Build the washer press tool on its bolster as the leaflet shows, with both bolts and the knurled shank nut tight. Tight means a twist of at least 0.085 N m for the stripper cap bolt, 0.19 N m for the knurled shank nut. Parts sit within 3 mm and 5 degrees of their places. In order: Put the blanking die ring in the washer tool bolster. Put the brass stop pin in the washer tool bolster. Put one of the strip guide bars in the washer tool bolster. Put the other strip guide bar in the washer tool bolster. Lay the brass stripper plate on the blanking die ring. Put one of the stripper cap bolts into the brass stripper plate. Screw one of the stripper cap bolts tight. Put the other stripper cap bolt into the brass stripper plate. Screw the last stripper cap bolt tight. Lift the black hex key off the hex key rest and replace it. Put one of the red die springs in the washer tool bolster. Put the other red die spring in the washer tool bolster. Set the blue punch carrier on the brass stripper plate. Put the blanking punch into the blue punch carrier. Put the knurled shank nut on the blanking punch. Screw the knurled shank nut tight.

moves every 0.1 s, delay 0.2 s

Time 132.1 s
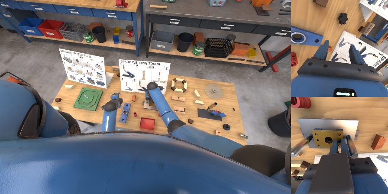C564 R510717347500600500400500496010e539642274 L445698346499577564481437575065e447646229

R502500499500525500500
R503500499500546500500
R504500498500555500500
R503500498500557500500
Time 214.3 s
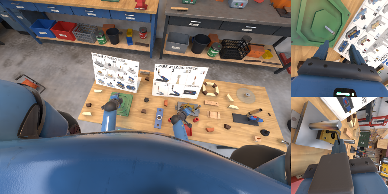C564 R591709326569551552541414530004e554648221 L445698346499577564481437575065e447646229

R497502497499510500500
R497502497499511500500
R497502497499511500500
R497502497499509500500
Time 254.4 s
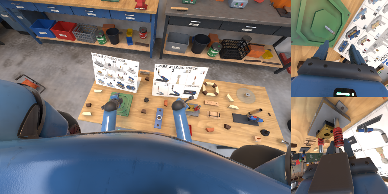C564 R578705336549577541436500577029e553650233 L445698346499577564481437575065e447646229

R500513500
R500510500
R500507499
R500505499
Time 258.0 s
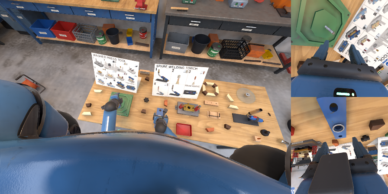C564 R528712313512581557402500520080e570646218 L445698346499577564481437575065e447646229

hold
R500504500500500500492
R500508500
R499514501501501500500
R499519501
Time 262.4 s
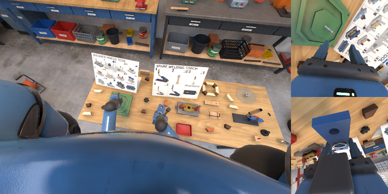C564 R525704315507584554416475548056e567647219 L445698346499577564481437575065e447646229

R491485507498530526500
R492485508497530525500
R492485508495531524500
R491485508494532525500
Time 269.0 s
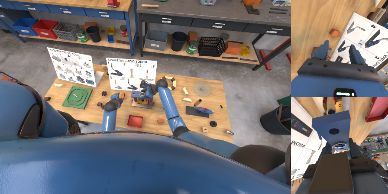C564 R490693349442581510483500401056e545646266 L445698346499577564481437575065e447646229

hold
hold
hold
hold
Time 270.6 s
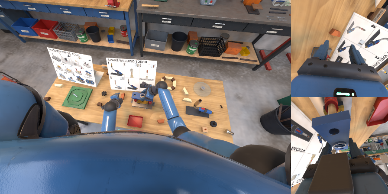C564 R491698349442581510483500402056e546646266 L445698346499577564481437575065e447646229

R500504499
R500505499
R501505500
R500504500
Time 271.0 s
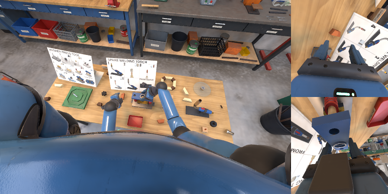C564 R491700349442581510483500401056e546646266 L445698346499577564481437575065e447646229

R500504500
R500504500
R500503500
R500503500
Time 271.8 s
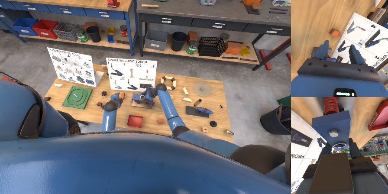C564 R491705349442581510483500401056e545645267 L445698346499577564481437575065e447646229

R500504500
R500504500
R500504500
R500504500
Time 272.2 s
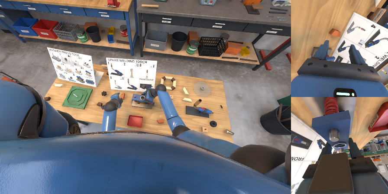C564 R491707349442581510483500401056e545645267 L445698346499577564481437575065e447646229

R500502500
R501501500500500500500
hold
hold
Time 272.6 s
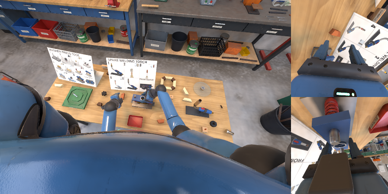C564 R491709349442581510483500401056e545645268 L445698346499577564481437575065e447646229

R500499500
hold
hold
hold
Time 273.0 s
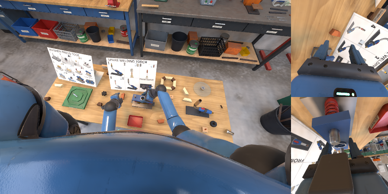C564 R491709349442581510483500401056e545645268 L445698346499577564481437575065e447646229

R500499500500500500514
R500500500500500500507
hold
hold
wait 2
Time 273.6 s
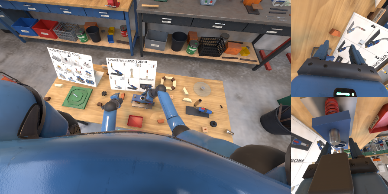C564 R491709349442581510483500401066e545645268 L445698346499577564481437575065e447646229

hold
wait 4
R499500500
hold
hold
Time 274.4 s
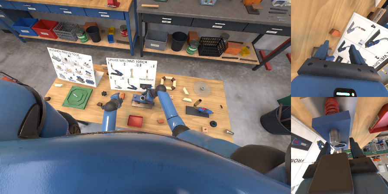C564 R491709349442581510483500401063e545645268 L445698346499577564481437575065e447646229

R500499500
R501494500
R502488499
R505480498500500499500
R510474495
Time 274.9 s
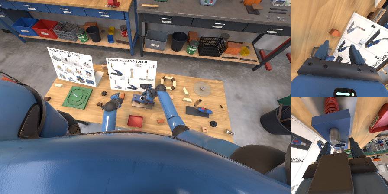C564 R491708349442581510483500401063e545645268 L445698346499577564481437575065e447646229

R521473491499501498500
R532477488498501497500
R541483484498501496500
R548488482498502495500
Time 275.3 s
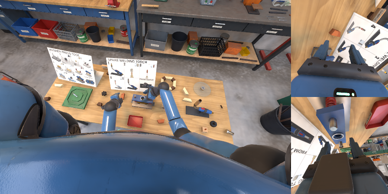C564 R498696346444582510482500402063e549647262 L445698346499577564481437575065e447646229

R550490481498502495500
R550491480497502495500
R550493481497502495500
R551494481498501495500
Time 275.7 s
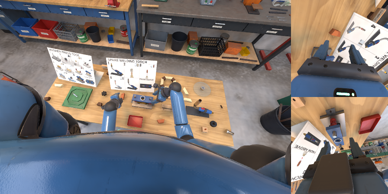C564 R516691339449586509480499402063e552649255 L445698346499577564481437575065e447646229

R552495480498501495500
R552496480498502494500
R551497480497502494500
R551498481497502495500
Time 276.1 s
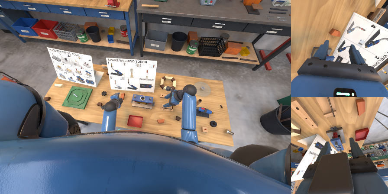C564 R538688331455589508477497403063e554650248 L445698346499577564481437575065e447646229

R552499481499502494500
R552500481500503493500
R549501482500503492500
R547502483501503491500
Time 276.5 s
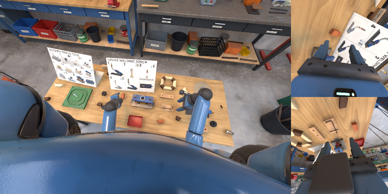C564 R564686321464593508472497404063e555650244 L445698346499577564481437575065e447646229

R550504483503504490500
R553504482504504488500
R554505482504504487500
R553506482503504488500
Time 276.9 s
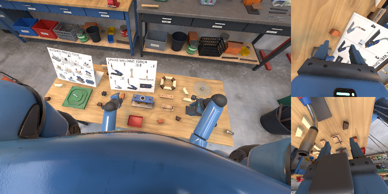C564 R586687313477597513467505406063e555650241 L445698346499577564481437575065e447646229

R553507481502504488500
R554508481501503488500
R553509481500503488500
R553510481500503488500
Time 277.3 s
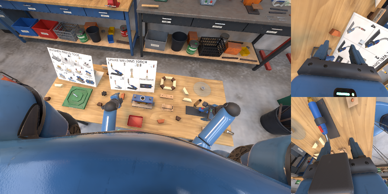C564 R606689306493598518463514408063e555650241 L445698346499577564481437575065e447646229

R553511481499503489500
R552511481498503491500
R551513480497502494500
R550514479496502497500
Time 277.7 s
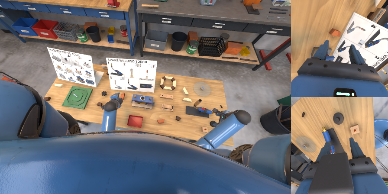C564 R632694296512598517462520410063e560650243 L445698346499577564481437575065e447646229

R548515480494502502500
R547516480492502507500
R543515481492501509500
R536512484493501508500
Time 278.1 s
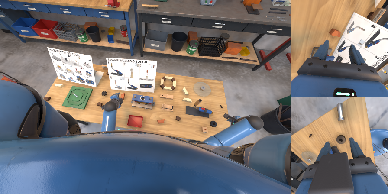C564 R653701287512599509459514410063e577646249 L445698346499577564481437575065e448646229

R525508488495501505500
R515505492497501503500
R506502497
R501499499
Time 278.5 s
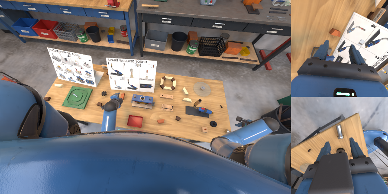C564 R666706281501600501457501410063e590641253 L445698346499577564481437575065e447646229

hold
hold
R500504500500500500477
R501508500
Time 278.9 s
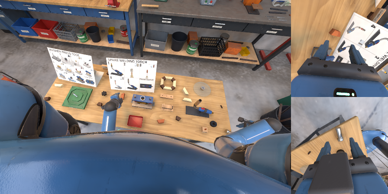C564 R668706280500600500456500410063e593640253 L445698346499577564481437575065e447646229

R501513501500499500500
R500517500
R500516500
R500514500
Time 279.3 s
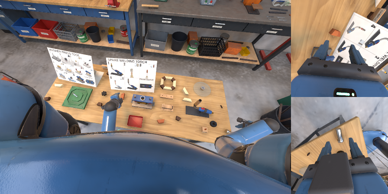C564 R668710280500600500457500410052e594639254 L445698346499577564481437575065e447646229

R500512500
R500511500
R500510500
R500509500
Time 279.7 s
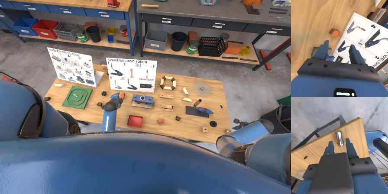C564 R668717280500600500457500410040e596638254 L445698346499577564481437575065e447646229

R500510500
R500511500
R499511500
R500510500
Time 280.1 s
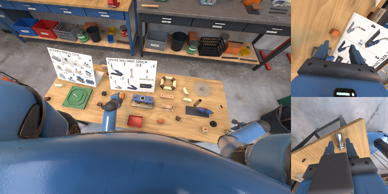C564 R668721280500600500457500410040e597637255 L445698346499577564481437575065e447646229

R500510500
R500509500
R500507500
R500504500
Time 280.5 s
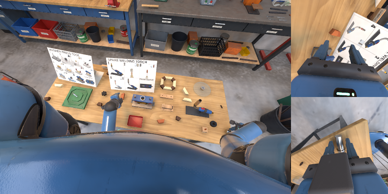C564 R668727280500600500457500410040e600635256 L445698346499577564481437575065e447646229

hold
hold
hold
hold
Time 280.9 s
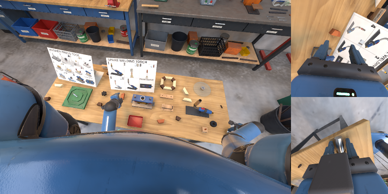C564 R668728280500600500457500410040e600635256 L445698346499577564481437575065e447646229

R500500500500500500460
hold
hold
hold
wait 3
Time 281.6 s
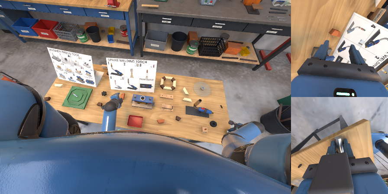C564 R668728280500600500457500410024e600635256 L445698346499577564481437575065e447646229

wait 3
R500493500 L500500500500500500491
R500485500
R499474500
R496465501501499500500
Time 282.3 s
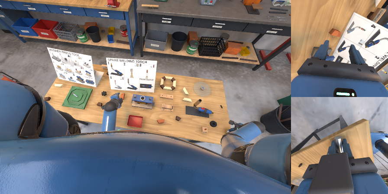C564 R668725280500600500457500410023e598636255 L445698346499577564481437575065e447646229

R487464504502499502500
R477468507503499504500
R465476512504498506500
R456485516505498507500
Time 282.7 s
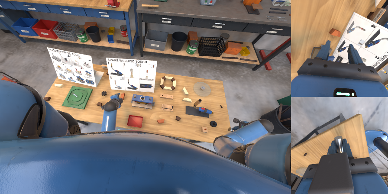C564 R663710282498600503458501409023e590641253 L445698346499577564481437575056e447646229

R453490517506498507500
R453491516506497507500
R450491517507497508500
R448491518507498508500
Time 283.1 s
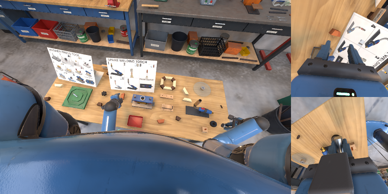C564 R645705288489599510461505408023e580645251 L445698346499577564481437575056e447646229

R447491518507498508500
R447490519508497509500
R447490519508497509500
R447490518507498508500
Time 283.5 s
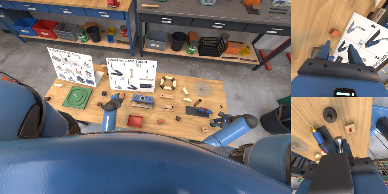C564 R620701297476595521464511407023e565649246 L445698346499577564481437575056e447646229

R446490518507498508500
R447490518508497508500 L501499499
R447490518508497508500 L506496498499499497500
R447489519508498508500 L512492497497497493500
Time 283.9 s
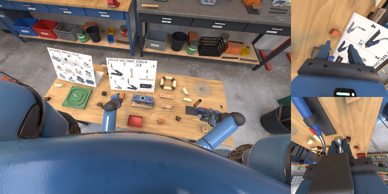C564 R597696305465589529466517408023e554650240 L445698346499577564481437575056e447646229

R447489519508498508500 L520487495495496488500
R447490518509498508500 L528483493493494483500
R448489518509498508500 L534480491491492480500
R448489518508498508500 L539476489489491478500
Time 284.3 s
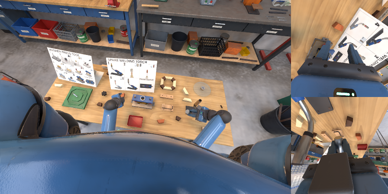C564 R574692314455581538467525409023e547650232 L454692344508581558465447578056e446646230

R450490517508498508500 L543473488486491477500
R453490516508499507500 L546471488484490476500
R452489517508499507500 L547470487483489476500
R449489517508498507500 L547470487481489478500
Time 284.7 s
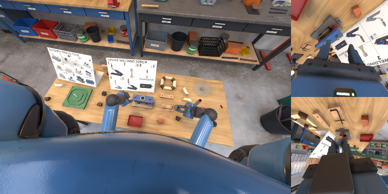C564 R552687322446571546467532411023e545649225 L472681339529585544441479578056e443647235

R448488517508498508500 L544472487480490480500
R449488518509499508500 L541473488481491481500
R453490516508499507500 L536475490483492484500
R459491513507499506500 L531479491484493487500
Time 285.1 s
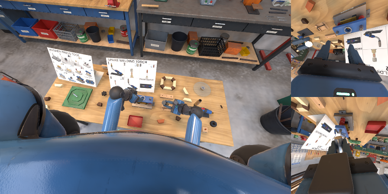C564 R532683328439560551466538414023e548648221 L490670333546584529429516569056e443649243

R471493510505499505500 L523484493488495490500
R482495506503500503500 L515489495492497494500
R491497503 L508494497496499497500
hold
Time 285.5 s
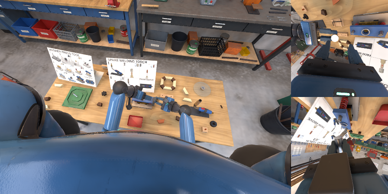C564 R516680334434551555464543417023e552648221 L501661330558580517428541556056e445650251

hold
L500500500
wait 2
L501502500500500500491
L503504501
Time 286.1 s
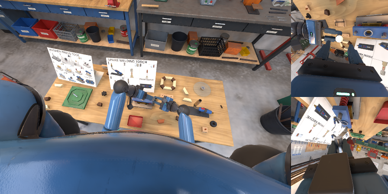C564 R515680334434550556464543417023e553648222 L503661330559579515428543555056e445650253

L507508501
L509511501
L509512502
L509512502
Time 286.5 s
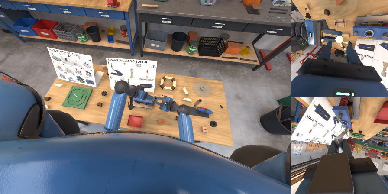C564 R515680334434550556464543417023e553648222 L505663330559579515428543555047e445650253

L508510502499500500500
L507508501
L506507501
L505508501
